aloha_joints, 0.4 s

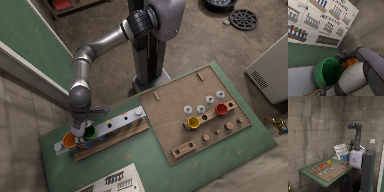R joints 145 105 62 95 -126 -88 40, 377 -579 242, 0 2 -100, 58 -82 -1, 71, tips 13 -3 104, 20 81 105, 5 81 105, -8 34 53. Torso joints 813. Base. Camera 574 -400 869, -33 15 -93, 49 87 -3
[2.524, 1.833, 1.076, 1.651, -2.196, -1.538, 0.703, 0.88, 0.013, -0.003, 0.104, 0.020, 0.081, 0.105, 0.005, 0.081, 0.105, -0.008, 0.034, 0.053, 0.813, 0.000, 0.000, 0.000]

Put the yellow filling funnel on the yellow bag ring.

[2.548, 1.759, 1.116, 1.689, -2.129, -1.623, 0.709, 0.88, 0.013, -0.003, 0.104, 0.020, 0.081, 0.105, 0.005, 0.081, 0.105, -0.008, 0.034, 0.055, 0.813, 0.000, 0.000, 0.000]
